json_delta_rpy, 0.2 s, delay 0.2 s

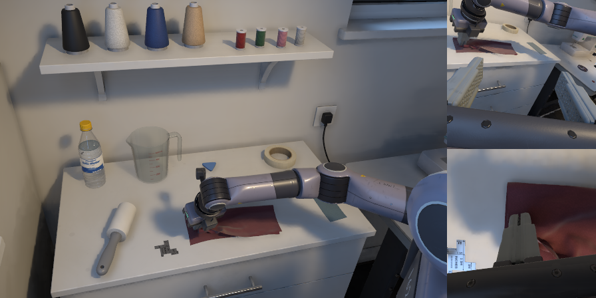R 640 -165 24, 39 -26 -88, -55 -83 1, 2. L 380 122 158, 19 -98 -7, -97 -20 13, 94. Camera 247 466 772, 38 -74 -56, -87 -49 5

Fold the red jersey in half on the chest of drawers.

{"right": {"position": {"x": -0.4, "y": -0.2, "z": 0.0}, "grip": 0.19}}
